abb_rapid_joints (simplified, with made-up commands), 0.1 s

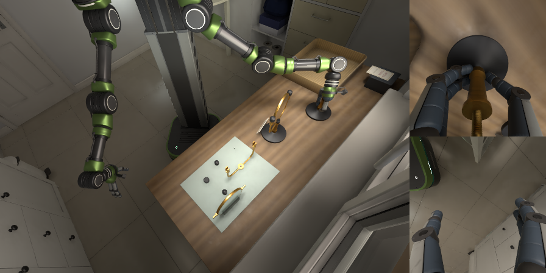R joints -1 51 24 0 -115 1, 646 -212 -10, 0 0 -100, 100 0 0, 126, tips 0 -75 146, 12 74 147, -12 74 147. L joints 89 44 47 40 -93 87, 167 844 44, 0 0 -100, 99 -11 0, 19, tips 0 20 145, 12 -17 146, -12 -16 146. Torso joints 566. Base. Camera 948 406 946, -53 -17 -83, -11 98 -13
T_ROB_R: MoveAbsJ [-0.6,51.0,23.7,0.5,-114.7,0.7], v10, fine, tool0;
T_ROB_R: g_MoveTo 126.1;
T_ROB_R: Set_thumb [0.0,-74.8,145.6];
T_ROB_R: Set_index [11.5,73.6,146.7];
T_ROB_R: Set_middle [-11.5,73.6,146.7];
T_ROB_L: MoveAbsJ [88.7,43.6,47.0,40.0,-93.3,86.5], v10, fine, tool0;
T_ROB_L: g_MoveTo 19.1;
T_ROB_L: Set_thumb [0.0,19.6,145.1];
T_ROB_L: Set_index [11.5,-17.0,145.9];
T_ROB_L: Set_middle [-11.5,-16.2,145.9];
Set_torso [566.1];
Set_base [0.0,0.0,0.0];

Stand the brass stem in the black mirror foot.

T_ROB_R: MoveAbsJ [-0.6,50.9,23.9,0.5,-114.8,0.7], v10, fine, tool0;
T_ROB_L: MoveAbsJ [88.6,48.6,37.6,38.8,-98.3,74.0], v400, fine, tool0;
T_ROB_L: g_MoveTo 19.4;
T_ROB_L: Set_thumb [0.0,20.6,145.1];
T_ROB_L: Set_index [11.5,-18.0,145.9];
T_ROB_L: Set_middle [-11.5,-17.2,145.9];
Set_base [-0.1,0.0,0.0];
